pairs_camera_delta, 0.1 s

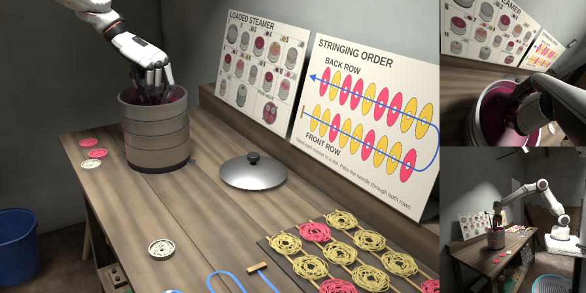R -190 -137 1200, 2 89 45, 97 9 -21, 23, tips 22 45 176, 34 89 178, 9 89 178, -14 58 85, -31 57 77. Base. Camera 613, -1 -89 -45

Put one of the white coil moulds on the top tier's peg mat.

position x=+0 y=-3 z=-1 grip=+4 thumb thumb_x=+0 thumb_y=-2 thumb_z=+0 index index_x=+0 index_y=+2 index_z=+0 middle middle_x=+0 middle_y=+1 middle_z=+0 ring ring_x=+0 ring_y=-1 ring_z=+6 little little_x=+1 little_y=-1 little_z=+6 | base forward=+0 left=+0 turn_left=+0.0
